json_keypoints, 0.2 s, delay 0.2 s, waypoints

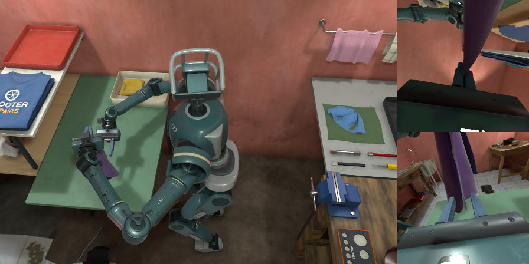R 461 61 961, -7 98 -20, 100 7 0, 35. L 468 102 1195, 30 -92 -26, 95 31 1, 2. Base. Camera -60 918 2274, 6 -61 -79, -100 -8 -1
{"right": {"points": [470.0, -56.4, 985.4, 433.8, 58.7, 960.9, 489.1, 62.8, 961.2]}, "left": {"points": [431.2, 211.8, 1225.5, 478.0, 105.1, 1194.7, 457.1, 98.3, 1194.5]}, "base": [0.0, 0.0, 0.000]}

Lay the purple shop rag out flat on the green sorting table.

{"right": {"points": [470.0, -56.6, 985.5, 441.3, 59.1, 961.1, 481.6, 62.0, 961.2]}, "left": {"points": [431.4, 211.7, 1225.5, 478.5, 105.2, 1194.1, 456.0, 97.9, 1193.9]}, "base": [0.3, 0.0, 0.000]}
